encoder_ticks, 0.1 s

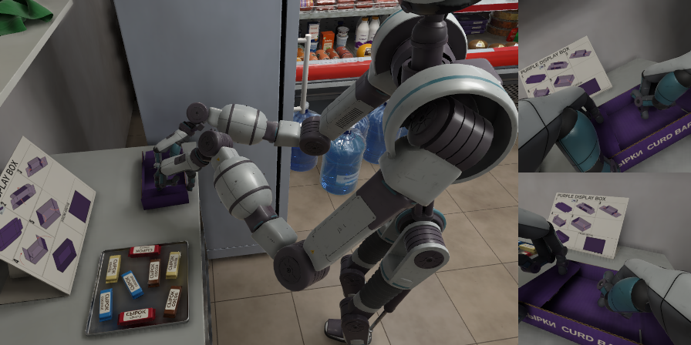R joints 37 14 -7 77 53 -67 -14, 778 -150 16, -5 46 -89, 92 36 13, 0, tips 51 100 104, 31 71 155, 8 43 95. L joints 39 8 -43 97 -13 -84 64, 719 -46 57, 22 -7 -97, -93 -32 -19, 55, tips 20 -5 153, 21 -106 154, 9 -54 90. Torso joints 556. Base. Camera 276 881 948, 12 -75 -65, -99 -15 -1
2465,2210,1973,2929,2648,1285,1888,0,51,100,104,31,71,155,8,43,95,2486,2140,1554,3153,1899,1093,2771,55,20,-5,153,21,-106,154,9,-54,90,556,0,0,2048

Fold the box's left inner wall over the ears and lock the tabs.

2470,2209,1965,2918,2639,1281,1889,0,48,100,103,31,65,153,8,43,95,2493,2136,1559,3144,1909,1092,2766,51,22,-9,154,22,-106,154,9,-54,90,554,0,0,2048
